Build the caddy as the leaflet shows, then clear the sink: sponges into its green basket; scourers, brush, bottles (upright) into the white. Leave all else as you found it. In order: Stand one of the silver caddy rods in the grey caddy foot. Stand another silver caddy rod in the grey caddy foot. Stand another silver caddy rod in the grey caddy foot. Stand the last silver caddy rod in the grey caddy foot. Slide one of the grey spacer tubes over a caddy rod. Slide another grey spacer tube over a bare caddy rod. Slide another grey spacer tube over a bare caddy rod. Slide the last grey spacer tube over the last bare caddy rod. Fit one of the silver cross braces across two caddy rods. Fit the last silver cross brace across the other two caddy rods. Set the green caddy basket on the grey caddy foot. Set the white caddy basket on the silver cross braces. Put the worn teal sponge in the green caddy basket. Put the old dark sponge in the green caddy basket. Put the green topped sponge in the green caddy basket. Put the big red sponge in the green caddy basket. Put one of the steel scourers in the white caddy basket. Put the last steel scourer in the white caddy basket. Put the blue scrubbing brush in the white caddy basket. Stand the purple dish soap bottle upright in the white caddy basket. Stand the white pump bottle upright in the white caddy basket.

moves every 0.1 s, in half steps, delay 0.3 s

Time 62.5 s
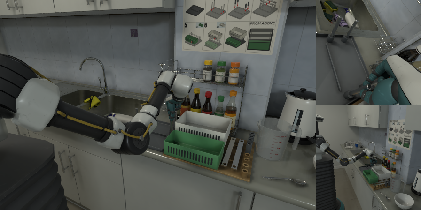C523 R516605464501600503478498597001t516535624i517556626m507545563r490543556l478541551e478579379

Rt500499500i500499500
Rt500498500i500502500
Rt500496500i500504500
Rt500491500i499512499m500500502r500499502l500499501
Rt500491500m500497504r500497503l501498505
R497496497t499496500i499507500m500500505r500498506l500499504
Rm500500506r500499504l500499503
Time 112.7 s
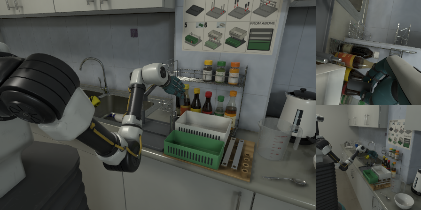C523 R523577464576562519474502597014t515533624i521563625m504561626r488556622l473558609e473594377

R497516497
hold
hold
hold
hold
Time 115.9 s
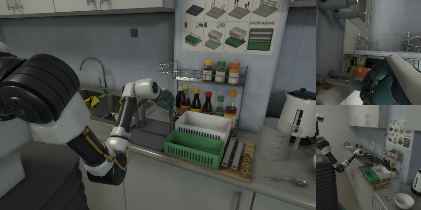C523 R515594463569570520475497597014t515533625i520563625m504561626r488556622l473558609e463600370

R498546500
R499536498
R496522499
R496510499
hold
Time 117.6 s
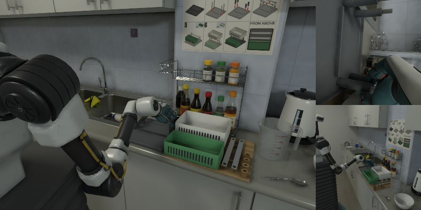C523 R515612463569570519475498597021t515530625i520566625m504564626r488560622l473561609e461603364

R498482500l500503500
R498460500
R500438498500502502500
R507422496499502504500
R528420488498508510500
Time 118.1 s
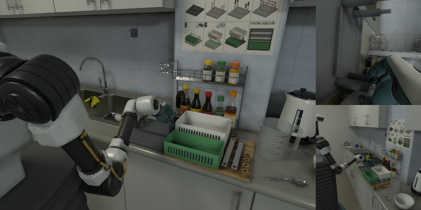C523 R515609463569570519475498597030t515524625i520569625m504569626r488569622l473571609e461603364

R557432477494520517500
R569446471493526519500
R557464475496522516500
R533480483500514510500
R510488492
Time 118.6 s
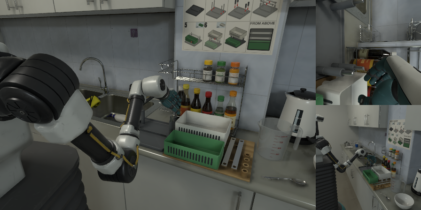C523 R524592460563577510485499599030t515524625i520569625m504569626r488569622l473571609e471598371

hold
hold
hold
Ri501502501m500499499
Rt500492501i500511502m501491494r500495498l500499500
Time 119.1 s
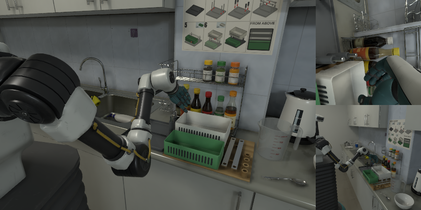C523 R530589457559581505494499600030t515524625i520569625m504569626r488569622l473571609e480594372

Rt499479501i497524501m501478477r501479485l503486495
Rt500469499i495530498m502477462r502473467l506470480
Rt500472497i497524497m500487461r502477453l506470462
Ri496515497m500496476r501492463l502483461
Rt500492498m501498490r501499479l501497473
Rm501499494l500502489
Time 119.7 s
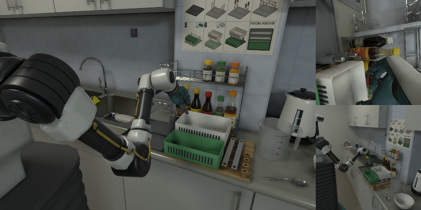C523 R530589457559581505494499600049t515506626i519591627m505548603r489549606l477556603e480594372

Rr500500498l501500495
Rr500500498l501500497
hold
hold
hold
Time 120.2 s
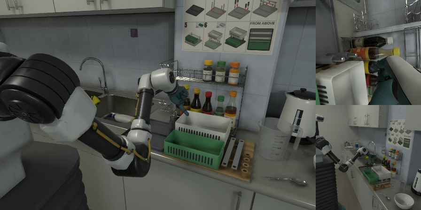C523 R530589457559581505494499600071t515488623i516605624m506543575r490540568l478539562e480594372

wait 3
R521498489495506505500t500517501i499488501
R549498477489512510500
R576496465488520518500t500515501i500487501
R593494455486526525500t500513500i500489500
R603494447489530530500t500514500i500488500
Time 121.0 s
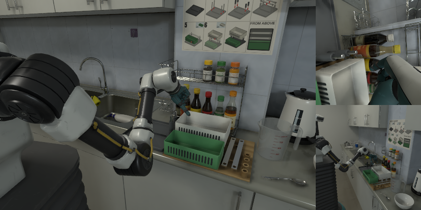C523 R533589455557582501497501600059t515496624i515598626m506543575r490540566l479539560e482593372

R602498442494532532500t500513500i500489500
R600508436500534533500t500511500i500489500
R596520435506534534500t500509500i500488500
R592536434515532532500t500508500i500488500
R586548434522532530500t501500500i500496500
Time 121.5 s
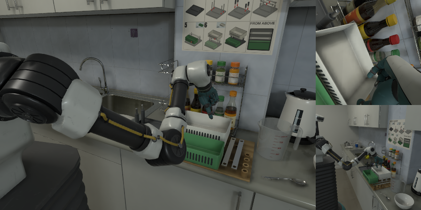C523 R559590442532593481520513597029t515517624i515580626m506543575r490540566l479539560e505580367

R574564440525528525500t501505499i501492499m500500498r500500498l500500498
R554572453523524516500t500499500i500497500m499500500r499500500l499500500
R527574474515514508500t500505499i501493499m500500499r500500499l500500499
R504570491508506502500t500502500i500501500m500500501r500500501l500500501
R491556502t500503500i500497499
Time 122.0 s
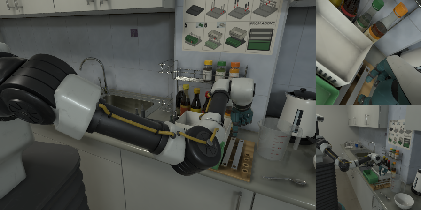C523 R581604425501600491544507590014t515525624i515566625m507543573r490540565l479539559e521568348

R489544503t500500501i499502501
R491524502t500502500i500497500
Rt499500500i500502500
R499496498
Rt500499500
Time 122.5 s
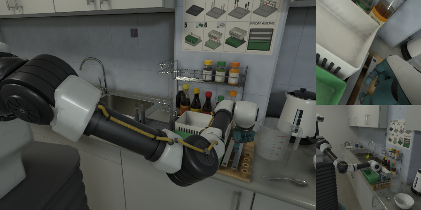C523 R582620424498600497548504588011t515528624i515564625m506543574r490540566l479539560e519572344

R496496499
R493500502
R491504504500498502500
R491508504
R493508502
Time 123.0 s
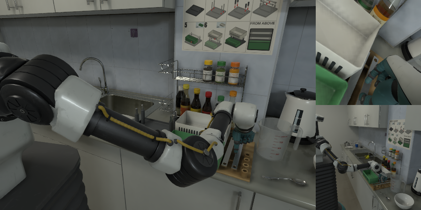C523 R582621424498600497548504588011t515528624i516565625m506543574r490540566l479539560e518573344

hold
Ri499501501
R500500498500498500500i499502501
R503500497500496500500
hold
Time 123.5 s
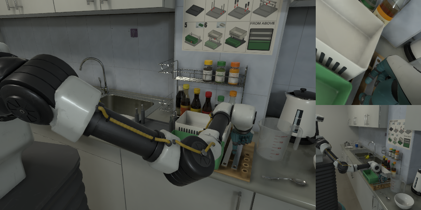C523 R581622425498600497547504588011t515528624i516565625m506543574r490540566l479539560e517574346

R501498494i499503501
R499478494496506501500i499504501
R500458492493518504500
R500454490487542509500i500500499
R502464484483564512500
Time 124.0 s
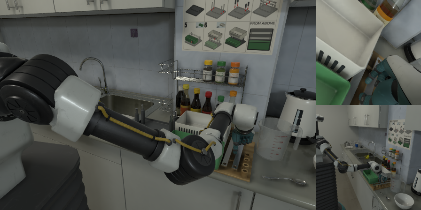C523 R582622425498600497546504589011t515528624i515565626m506543574r490540566l479539560e518573346

R503474486483576510500
R507482487486582505500
R508488492492582500500
R507492496495582495500
R506496499497582489500
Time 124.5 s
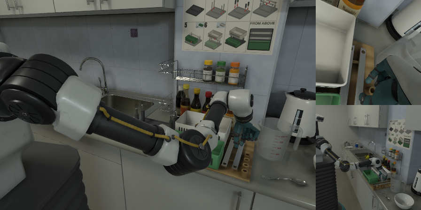C523 R583614421485598489582518554012t515528624i515566625m506543574r490540566l479539560e517573352

R505502503497580485500
R502508509499576479500
R499514512499568477500
R495524511500546482500
R494530509499524487500
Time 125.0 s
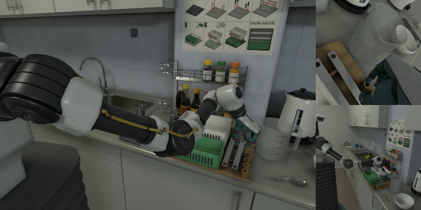C523 R586613422488599498598512483012t515528624i515566625m506543574r490540566l479539560e510573368

R495520503
R496504499
hold
hold
R497506497500504498500
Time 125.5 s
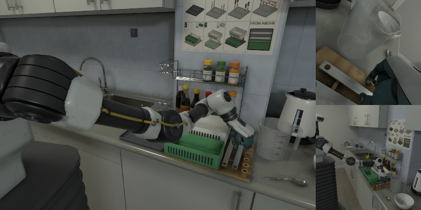C523 R586620424499600500589500455012t515528624i515566625m506543574r490540566l479539560e503570380

R496518499500508498500
R496522501
R496518499
hold
hold
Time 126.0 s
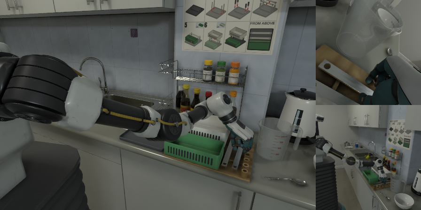C523 R586623424500600500588500452012t515528624i515566625m506543574r490540566l479539560e503570382

hold
R497496497
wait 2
Rt500504500i500497500
hold
Rt500504500i501497500
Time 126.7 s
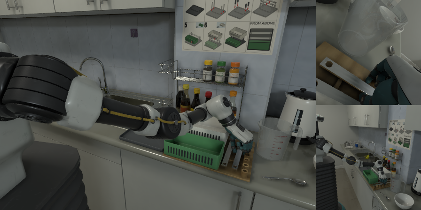C523 R586625424500600500588500452012t515528624i515566625m506543574r490540566l479539560e502569383

Rt500504500i501496500
Rt500501500i500499500
Rt500506498i500494498m500500499r500501499l500500499
Rt501512496i501489496m500500497r500500497l501500497
Rt501514496i502487496
R497492497m500500497r500500497
R497472497t501513496m500500497r500500497l501500497
R497450495m500500497r500500497
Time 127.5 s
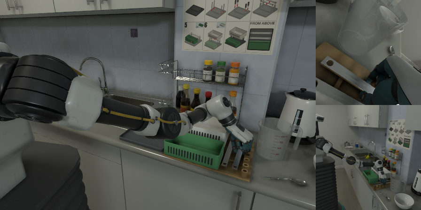C523 R586625424500600500588500452006t515532624i515562625m507544572r490540564l479539558e502569383

R495434495m500500497r500500497
R492424500m500500497r500500497l500500498
R477410509500492502500
R462400520499484504500i502487496m500500497r500501498l500501498
R441404533497476505500
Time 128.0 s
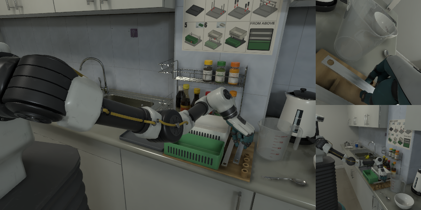C523 R586615424500600500588500452005t515533624i515563625m507544568r491540560l479539554e503570381

R423418545494466507500m500500497r499501499
R408440556493458504500
R401456561493452504500m500501498r499501499l500501499
R396472564493448504500
R394482563493446502500
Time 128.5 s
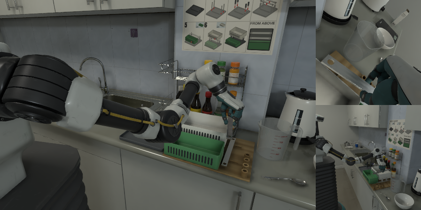C523 R572593433497600497596502472005t515533624i515563625m507544564r490541558l479540552e502571381

R394494563493444502500r500501499l500501499
R396500565494442501500
R399504568498442500500
R399508568500442500500
R403508571501444502500
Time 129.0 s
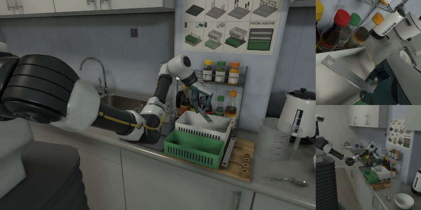C523 R544588450498599489598504521006t515533624i515563625m507545562r490542556l478542551e488577388

R406508576503446503500
R409506577506448501500
R409506579508450502500
R413500578510454502500
R421500572512460503500
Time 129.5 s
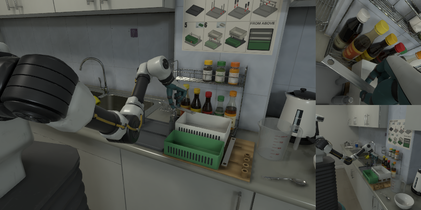C523 R519591470504599489574504567006t515533624i515563625m507545562r490542556l478542551e471580394

R445510549509474504500
R472520524505488503500
R490516508
hold
hold
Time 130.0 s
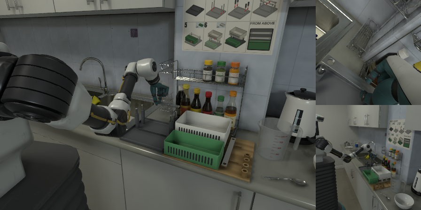C523 R500594488504600498547500588006t515533624i515563625m507545562r490542556l478542551e461577399

hold
hold
R497500497500500498500
R497504497499498494500
R495508497
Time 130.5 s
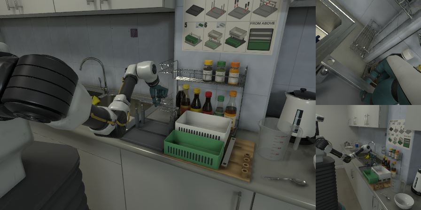C523 R500596489503600499546500589006t515533624i515563625m507545562r490542556l478542551e460577399

R495508497
R497508497500500498500
R499508498
R497508497
R497506497
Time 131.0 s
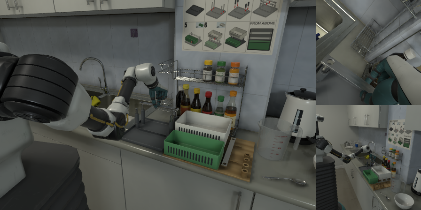C523 R499598488506600498546499589006t515533624i515563625m507545562r490542556l478542551e459579398

R498506500
R498508500
hold
R497500497
hold
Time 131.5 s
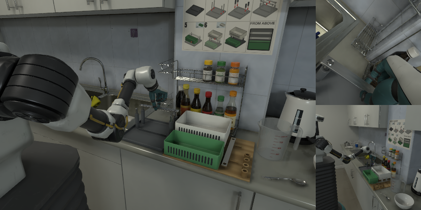C523 R499601488507600499546498589006t515533624i515563625m507545562r490542556l478542551e459580397

hold
R498506500
R498518500
R499522498
R499516498
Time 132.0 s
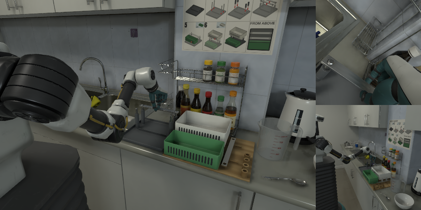C523 R499602488507600499546498589006t515533624i515563625m507545562r490542556l478542551e459580397

hold
hold
hold
Rt501506498i501493498
Rt501500500i500499500
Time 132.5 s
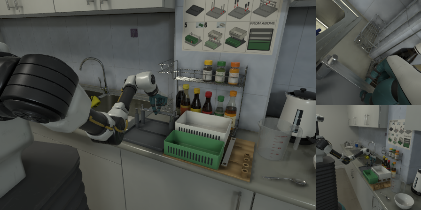C523 R499607488507600499546498589006t515533624i515563625m507545562r490542556l478542551e459582396

Rt500498500i500502500
Ri500502500
hold
hold
R498484500
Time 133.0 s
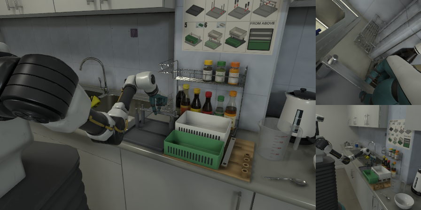C523 R499607488507600499546498589009t516531624i515564625m507545562r490542556l478542551e459582396

R498460500
R509438490i500499500
R527428474501504504500t500498500i499500500m500499505r500498503l500499501
R554442453500508510500i500501500m500498507r500498506l501498505
R579464439497506514500m500499505r500499505l500498504
R595486430495502513500r500500503l501498504
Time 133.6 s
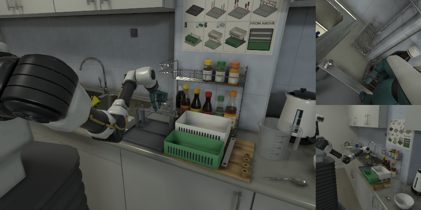C523 R500600488507600499546498589009t516530624i515565625m507545562r490542556l478542551e459580397

R598494433493498513500m500500502r500500502l500499505
R600498436490492514500r500500502
R601498440492488517500r500500502
R605498441494488517500m499500502r500500502
R603496440498488518500m499500502r500500502
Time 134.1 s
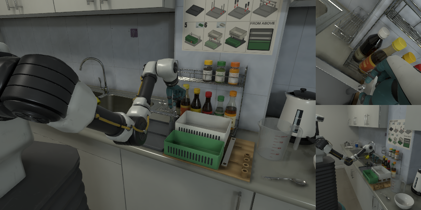C523 R521592472496600496548506587011t515529624i515566625m507543569r490540562l479539556e480580390

R606496437506490520500m500500502r500500502
R605496433511494521500m500500502
R602498428515500522500
R596498424520506521500m500501502
R590506417522512518500
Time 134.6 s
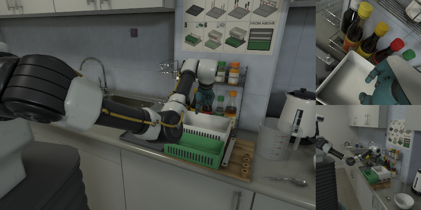C523 R549593456480598491537516592011t515529624i515566625m506543572r490540565l478539559e506570378

R576518415522516511500
R553542426517516508500
R522570450509512504500
R500586473504506501500
R489580493502502500500
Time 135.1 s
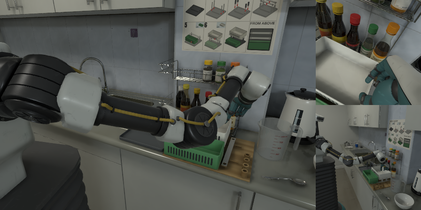C523 R574595436464593509540507591011t515529624i515566625m507543574r490540566l478539559e522560358

R487570503
R489552503
R492532500
R492512498
hold
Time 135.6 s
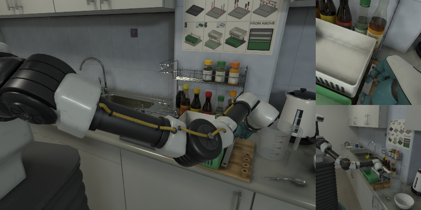C523 R577615430462591516545504589011t515529624i515566625m507543574r490540566l478539559e521566352

hold
hold
R492500500
R487506503
R487508503500502500500
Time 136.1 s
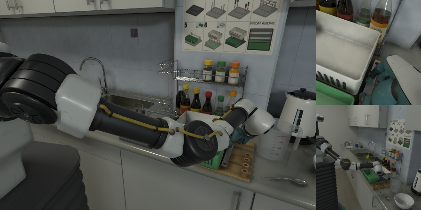C523 R576620430462591516545503589011t515529624i515566625m507543574r490540566l478539559e520567353

R490508500
R492504498
R496500499499500498500t500504499i500496499m500500499r500500499l501500499
R503494497493500486500t500509498i501492498m500500497r500500497l501500497
R508492492486498472500i501492498
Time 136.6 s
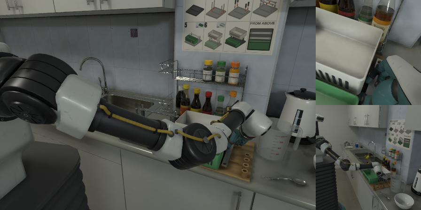C523 R574623431462591516546504589011t515529624i515566625m507543574r490540566l478539559e519569352

R511492488484498465500t499496501i499503501m500500502r500500501l500500501
R513494489483500467500m500500502l500500502
R513496491483500467500m500500502
R510496492483498469500r500500501l500500501
R505496495490498481500
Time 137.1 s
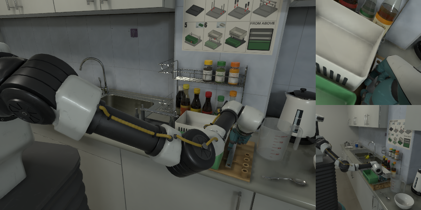C523 R578623429481598506546503589004t515533623i516562624m507543573r490540564l479539558e518571349

R501492496
R500474498500506500500
R502454499497516503500
R504454499494540509500
R507466498492564515500
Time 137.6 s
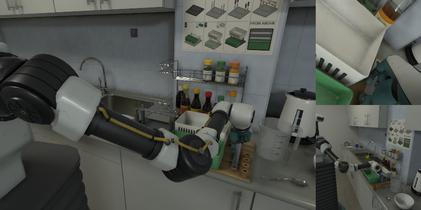C523 R581622428498600497546504589011t515528624i515565625m507543574r490540566l478539559e516575349

R505480495490576514500
R506486493491578510500
R502492490493580504500
R501496488492580498500
R499500487493580494500
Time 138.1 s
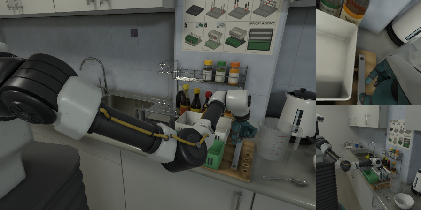C523 R583614427486599495582514555011t515528624i515565625m507543574r490540566l478539560e515573355

R497502489495580488500
R496506491496578483500
R495512495495570478500
R495522497496550483500
R492526498497528489500
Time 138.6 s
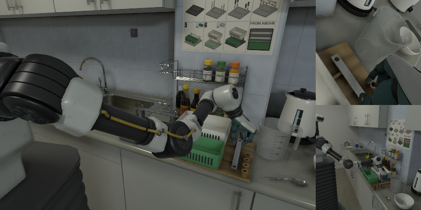C523 R584614425489599501598511485011t515528624i515565625m507543574r490540566l478539560e508574369

R494516499
R496504499499504498500
hold
hold
R499500498495498503500
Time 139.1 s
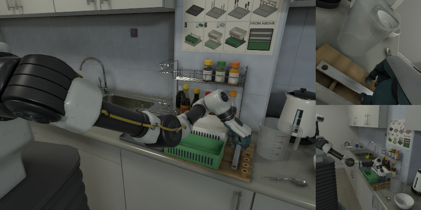C523 R584620425500600500589500454011t515528624i515565625m507543574r490540566l478539560e503573378

R499506496490496506500
R499510498488496507500
R497512497488498505500
R495514497493498502500
R495516497
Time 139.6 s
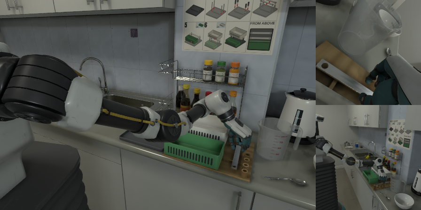C523 R584621424497600495589500455011t515528624i515565625m507543574r490540566l478539560e502571381

hold
R497498497
hold
hold
hold
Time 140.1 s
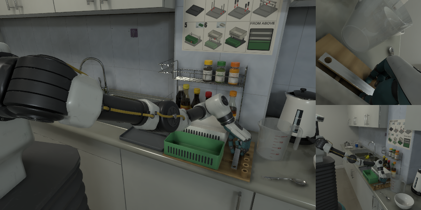C523 R584625424495599491590500456011t515528624i515565625m507543574r490540566l478539560e502565387

hold
hold
R495494495
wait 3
Rt500505500i500496500
hold
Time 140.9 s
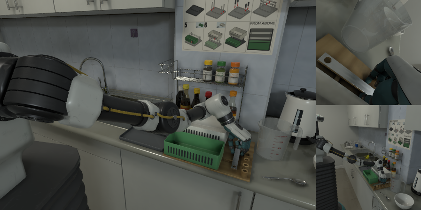C523 R584625424496599491590500456011t515528624i515565625m507543574r490540566l478539560e502566386

Rt500505500i500495500
Rt500502499i500498499
Rt501507498i501493498m500500499r500500499l500500499
Rt501512496i502488496m500500497r500500497l501500497
R497482497t501514496i502486496
R497458497m500500497r500500497l501501497
R495436497m500500497r500500497l501501497
R492422498t502514496m500500497
